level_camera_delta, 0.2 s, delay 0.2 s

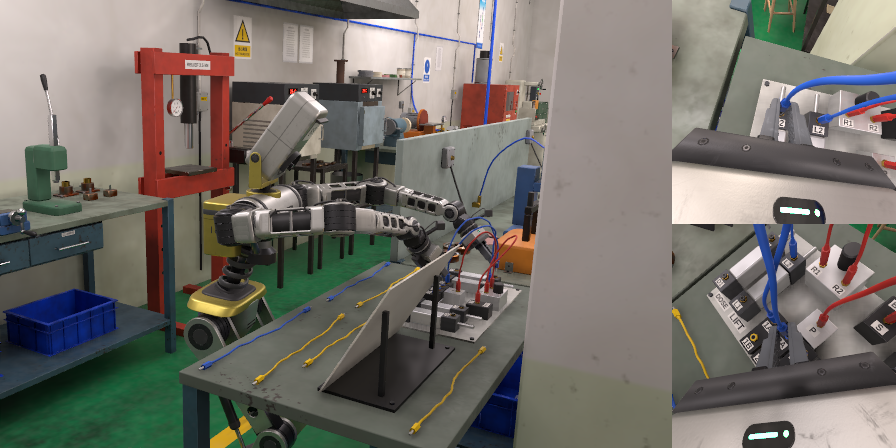R 343 576 1933, 60 71 37, 52 0 -85, 13. L 531 573 2054, 62 70 -34, -48 0 -88, 13. Base. Camera 672, 1 22 98, 100 -4 0

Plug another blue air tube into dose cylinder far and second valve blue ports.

R500503499500500500487 L499505500500500500487 B500500500
